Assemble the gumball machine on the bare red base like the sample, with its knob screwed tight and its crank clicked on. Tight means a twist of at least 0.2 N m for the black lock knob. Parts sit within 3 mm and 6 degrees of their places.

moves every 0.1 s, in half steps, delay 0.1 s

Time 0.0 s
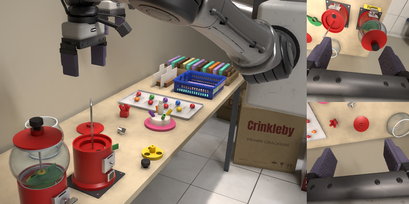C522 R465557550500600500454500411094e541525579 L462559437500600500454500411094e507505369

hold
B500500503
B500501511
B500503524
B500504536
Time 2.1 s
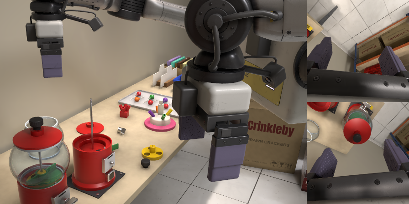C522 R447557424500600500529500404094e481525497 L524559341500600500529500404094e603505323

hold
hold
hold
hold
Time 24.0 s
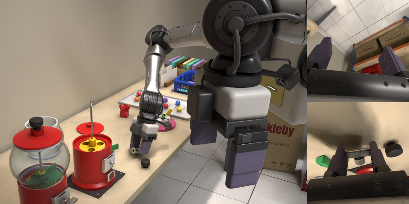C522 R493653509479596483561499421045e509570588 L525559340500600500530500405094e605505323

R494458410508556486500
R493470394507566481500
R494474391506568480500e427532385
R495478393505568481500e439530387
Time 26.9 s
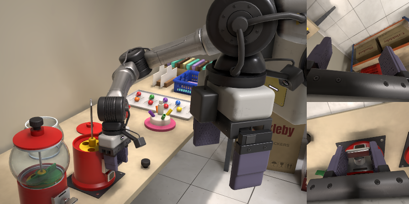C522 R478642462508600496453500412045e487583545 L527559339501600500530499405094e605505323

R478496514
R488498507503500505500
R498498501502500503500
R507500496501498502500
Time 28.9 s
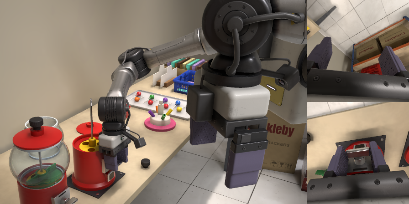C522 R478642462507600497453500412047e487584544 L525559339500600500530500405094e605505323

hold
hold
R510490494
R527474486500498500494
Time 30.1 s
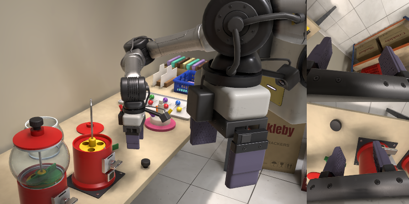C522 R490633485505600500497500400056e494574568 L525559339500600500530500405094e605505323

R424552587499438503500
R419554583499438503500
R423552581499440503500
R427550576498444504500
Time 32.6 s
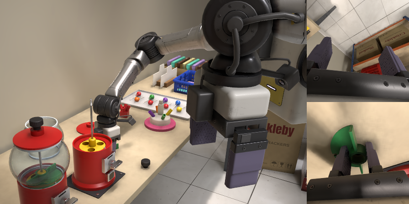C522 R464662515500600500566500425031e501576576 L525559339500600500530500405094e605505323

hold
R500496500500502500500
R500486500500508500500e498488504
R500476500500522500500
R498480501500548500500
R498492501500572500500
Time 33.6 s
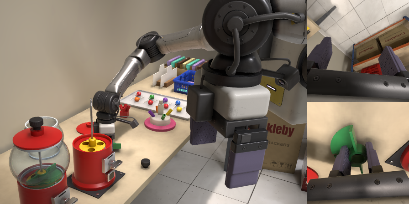C522 R464658515500600500495500400031e502577578 L525559339500600500530500405094e605505323

R500502500500588500500
R500506500500570500500
R502514499500542500500
R500522500500518500515
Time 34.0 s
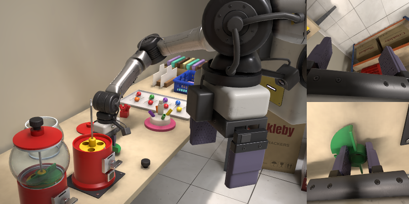C522 R464659515500600500441500419031e503579578 L525559339500600500530500405094e605505323

R500518500
hold
hold
hold
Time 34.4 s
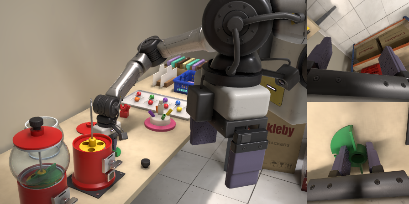C522 R464662515500600500438500422042e503580577 L525559339500600500530500405094e605505323

hold
R500498500499500498500
R502496499491500489500
R502494499484500477500e497488502
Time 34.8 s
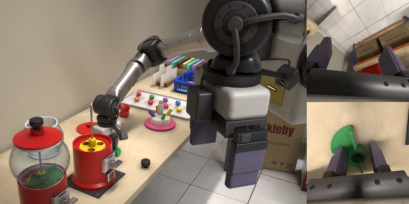C522 R464661515501600499438500421046e503580578 L525559339500600500530500405094e605505323

R502492499471500461500
R501488497461500449500
R503488498454500441500
R505488497453500440500
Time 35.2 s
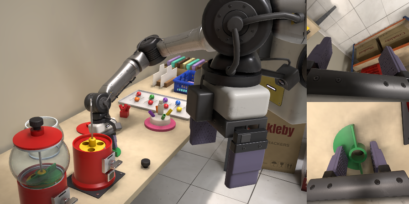C522 R464659515530593477438501421046e502580576 L525559339500600500530500405094e605505323

R502490496454500444500
R501492497458500448479
R501496497469500461500
R501498497480500475500
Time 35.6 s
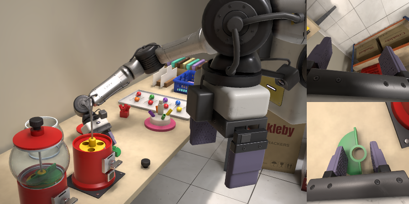C522 R465657515561564452438500421046e500589567 L525559339500600500530500405094e605505323

R502500499491500489500
R501500502498500497500
hold
hold
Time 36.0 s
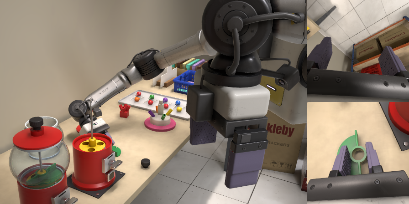C522 R465657514565556449438500421031e500590565 L525559339500600500530500405094e605505323

R500502500500500500494
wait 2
R500482500
R499458498
R499432494500504500500
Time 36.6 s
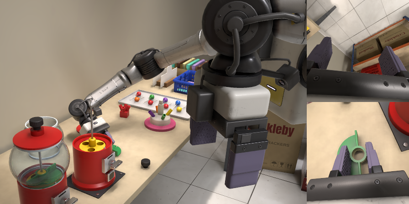C522 R465654514565556449438500421031e500588567 L525559339500600500530500405094e605505323

R497414488500510500500
R497400472500522500500
R495394458500530500500
R495390449499536498500
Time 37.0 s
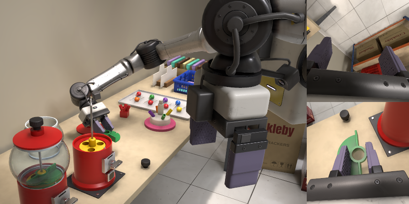C522 R464634509558556441428500430031e503580577 L525559339500600500530500405094e605505323

R493388448499538498500
R493390448499538498500
R493390448500538500500e512454530
R493390448500540500500e509452525
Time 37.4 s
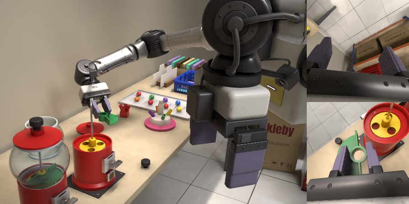C522 R463612498540556428412500452031e506571584 L525559339500600500530500405094e605505323

R492390449497540499500e504456518
R491392447497540499500
R491396447500544500500
R490420445500550500500
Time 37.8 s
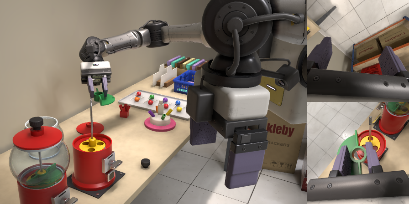C522 R461589487517556419402500480031e506562587 L525559339500600500530500405094e605505323

R490446445500558500500e494462501
R490466450500558500500
R490480457500556500500
R490496461499552498500
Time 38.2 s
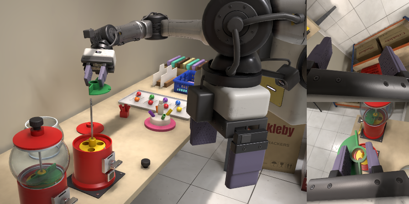C522 R459581477484556419402500519031e504556586 L525559339500600500530500405094e605505323

R493506466497548499500
R495518480498538501500e490518487
R495526491500528500500e495524491
R494520499e497520492
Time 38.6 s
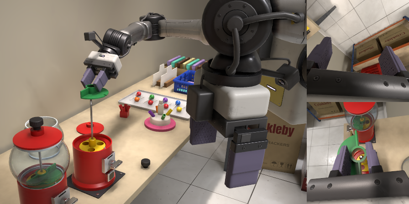C522 R458584472462556426411500545031e502558584 L525559339500600500530500405094e605505323

Re499508498
hold
hold
hold
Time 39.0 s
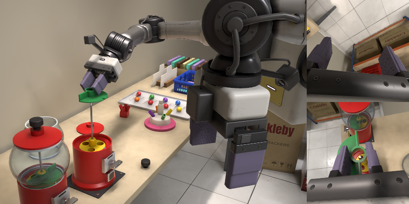C522 R458585472461556427412500547031e502559583 L525559339500600500530500405094e605505323

hold
R501518502
R501540502498500501500
R503566501
R502580499
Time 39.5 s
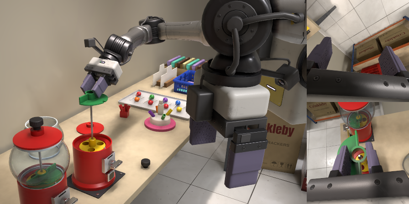C522 R458590472461555426412500547031e503563583 L525559339500600500530500405094e605505323

R500590500
R498594501e504538491
R500590500e504536491
R500580500e504534491
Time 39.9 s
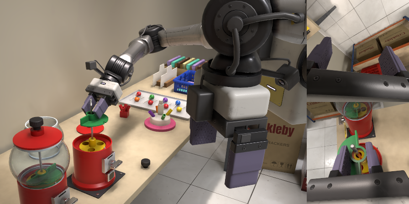C522 R458609472461555426412500547031e503571582 L525559339500600500530500405094e605505323

R500560500
R501542502
R500528500
R500522500
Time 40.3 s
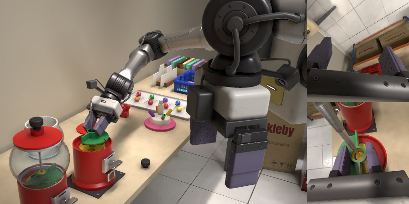C522 R458620472461555426412500547031e504576580 L525559339500600500530500405094e605505323

R498518501
R500518500
R500518500
R500516500
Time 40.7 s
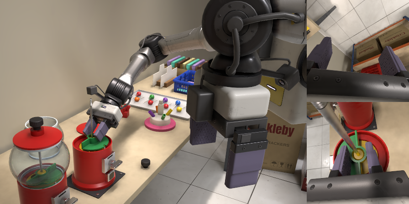C522 R458624472461555426412500547031e505578580 L525559339500600500530500405094e605505323

hold
hold
hold
hold
R500502500502502499517
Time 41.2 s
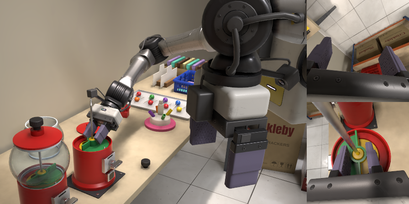C522 R458626472461555426412500547031e505579580 L525559339500600500530500405094e605505323

hold
R500502500500500500500
hold
hold
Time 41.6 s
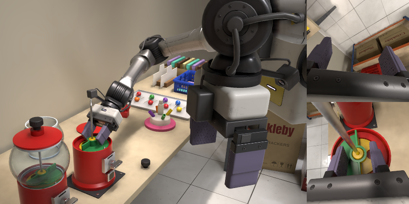C522 R458626472461555426412500547048e505579579 L525559339500600500530500405094e605505323

hold
R501498502
R507486512
R514470527
R516456542502500499500
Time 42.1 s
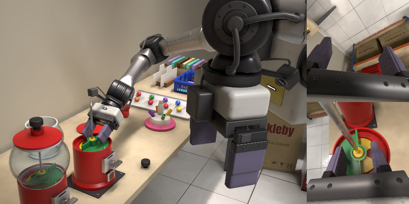C522 R459623475461555426412500547048e506577582 L525559339500600500530500405094e605505323

R512454549506504499480
R478472551521512489500e500450519
R440494551536522478500e473454491
R405512552547530469500
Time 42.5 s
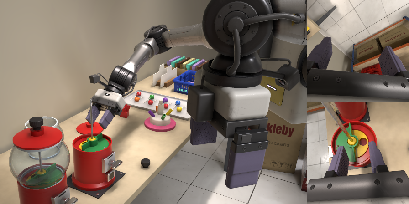C522 R455617485460567438416500554033e507567586 L526559339500600500530500405094e605505323

R392524553551534461500
R391528551553536456500
R392526550550538452500
R397522547545536451500
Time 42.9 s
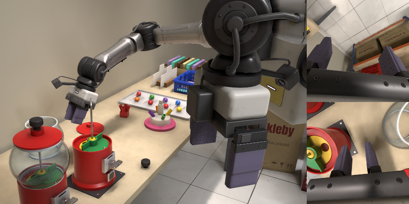C522 R433623496474593476432500573028e493564572 L525559339500600500530500405094e605505323

R407520543538532455500
R430516531529524463500
R454510521520516476500
R479506511510508489500
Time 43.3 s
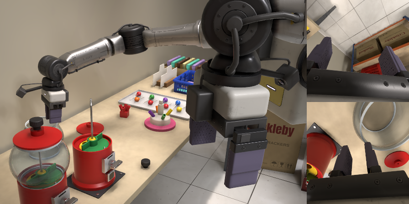C522 R418625503498600498446500584028e483564553 L525559339500600500530500405094e605505323

R491504505503504498500
hold
hold
hold
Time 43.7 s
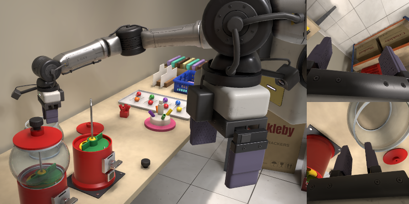C522 R417626504499600500448500585028e482564551 L525559339500600500530500405094e605505323

hold
R502500499
hold
hold
hold
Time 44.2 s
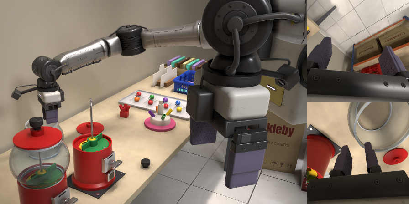C522 R417626503499600500448500585028e483564551 L525559339500600500530500405094e605505323

R490514495
R479528489499500498500
R477536486501498497500
R481534488502498499472
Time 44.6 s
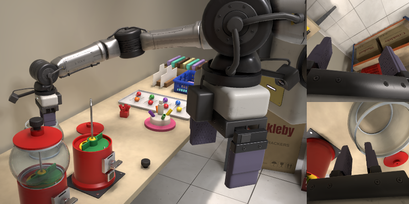C522 R414630502500600500447500585028e481566545 L525559339500600500530500405094e605505323

R490528495500500500500
R497518499
R500508500
hold
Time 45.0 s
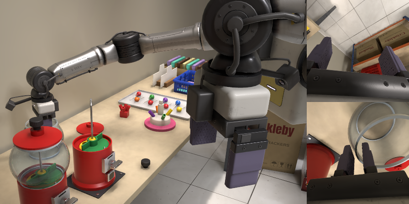C522 R413634501500600500447500585010e481569542 L525559339500600500530500405094e605505323

hold
R500500500
hold
hold
R500480500
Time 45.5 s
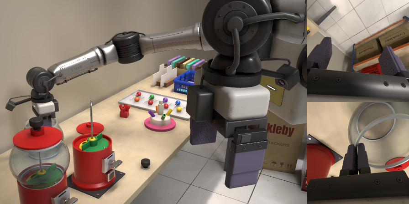C522 R413634501500600500447500585005e481569542 L525559339500600500530500405094e605505323

R500458500
R505430497
R513414490
R527402479
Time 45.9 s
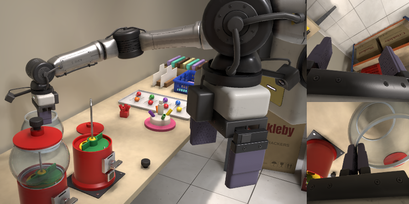C522 R414622500500600500447500585005e481563546 L525559339500600500530500405094e605505323

R540400470
R548398463e504450526
R551398461e501448516
R553398460
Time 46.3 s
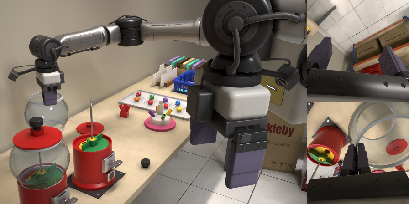C522 R424601493500600500447500585005e481553551 L525559339500600500530500405094e605505323

R554400462
R555398459
R555398459
R552400458
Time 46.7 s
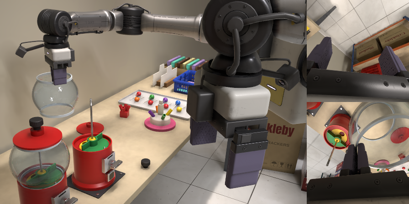C522 R435581485500600500447500585005e481544552 L525559339500600500530500405094e605505323

R552398458
R554400457
R560404456e501438478
R571428447e502436477
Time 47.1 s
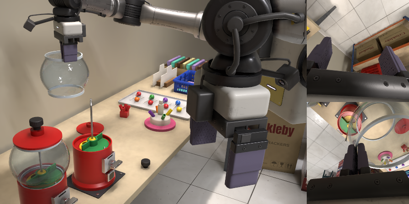C522 R446561476500600500447501585005e481534548 L525559339500600500530500405094e605505323

R583458440e500454474
R583502437e495486473
R576536444
R548570463
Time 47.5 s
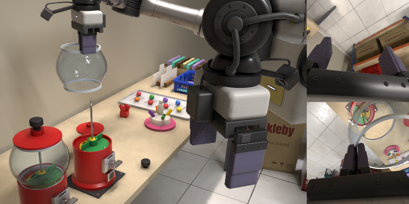C522 R462559464500600500447500585005e480529543 L525559339500600500530500405094e605505323

R521592485
R505602497
R500602500
R500598500
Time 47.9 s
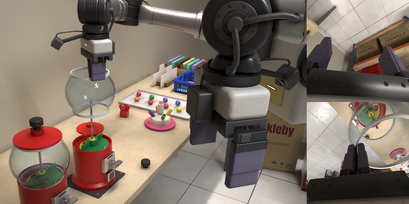C522 R465579462501600500447501585005e479539543 L525559339500600500530500405094e605505323

R500592500
R498572501
R498548501
R498522501
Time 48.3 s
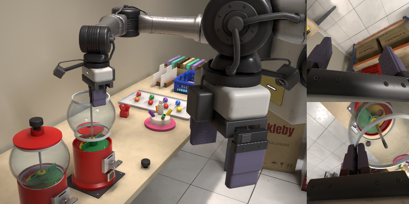C522 R465594462500600499447501585005e478547543 L525559339500600500530500405094e605505323

hold
hold
hold
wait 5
R500504500501500502500
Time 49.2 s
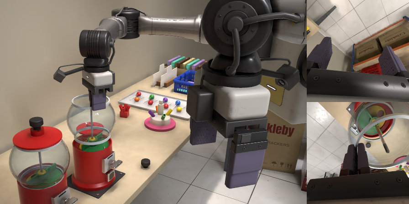C522 R465595462500600500447501585005e478548543 L525559339500600500530500405094e605505323

R500508500e499496494
R500512500503500501500
R499510498
R500512500
